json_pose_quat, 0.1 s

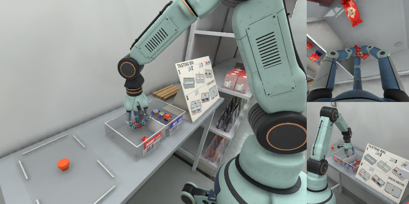R 393 55 41, -5 -13 -99, 94 34 -9, 18, tips 0 -14 145, 16 7 146, -18 8 146. Base. Camera 104 464 413, 42 -78 -47, -85 -52 8
{"arm": {"position": [0.393, 0.055, 0.041], "rotation": [0.015, 0.573, 0.817, -0.067], "gripper": 0.018, "thumb": [0.000, -0.014, 0.145], "index": [0.016, 0.007, 0.146], "middle": [-0.018, 0.008, 0.146]}, "base": [0.000, 0.000, 0.000]}

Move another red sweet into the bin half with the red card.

{"arm": {"position": [0.393, 0.055, 0.028], "rotation": [0.016, 0.572, 0.817, -0.065], "gripper": 0.003, "thumb": [0.000, -0.013, 0.145], "index": [0.008, 0.007, 0.143], "middle": [-0.010, 0.007, 0.143]}}
